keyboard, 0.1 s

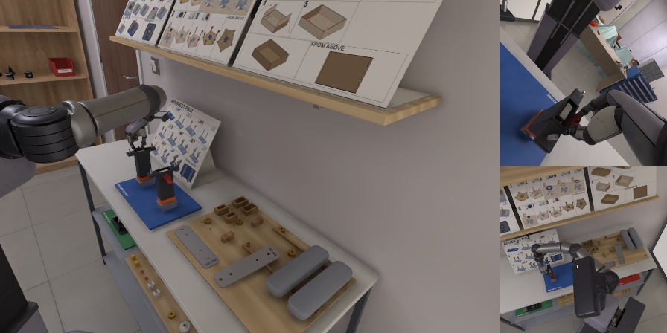R -409 487 1021, 1 100 1, -78 2 -63, 11, tips 13 21 105, 13 50 106, 6 38 53, -8 36 47. Base. Camera 655, 3 47 88, 100 -5 0

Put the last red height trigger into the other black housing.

> a1 f2 x11
